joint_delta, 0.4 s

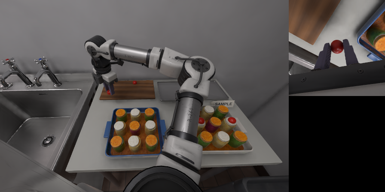R joints 6 107 -82 101 -73 94 -66, 580 356 116, 1 0 -100, -31 -95 0, 28. Torso joints 595. Base. Head 22 45. Camera 245 30 509, 66 26 -71, 37 -93 0

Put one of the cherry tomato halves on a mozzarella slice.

R601505557685542483592499
